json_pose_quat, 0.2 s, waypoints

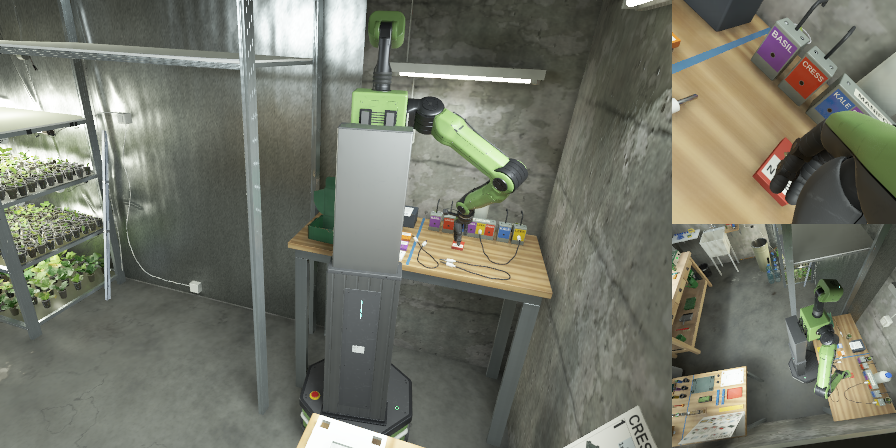R 221 -372 945, -7 -8 -99, 100 -6 -7, 25, tips 15 27 124, 24 67 125, 6 67 125, -10 41 66. Base. Camera -1409 -67 1688, 91 13 -40, 15 -99 4
{"arm": {"position": [0.221, -0.372, 0.945], "rotation": [0.005, 0.725, 0.687, -0.054], "gripper": 0.025, "thumb": [0.015, 0.027, 0.124], "index": [0.024, 0.067, 0.125], "middle": [0.006, 0.067, 0.125], "ring": [-0.010, 0.041, 0.066]}, "base": [0.000, 0.000, 0.000]}

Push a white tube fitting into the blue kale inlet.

{"arm": {"position": [0.221, -0.372, 0.944], "rotation": [0.006, 0.725, 0.687, -0.053], "thumb": [0.015, 0.026, 0.124], "ring": [-0.010, 0.041, 0.065]}, "base": [0.000, 0.000, -0.047]}
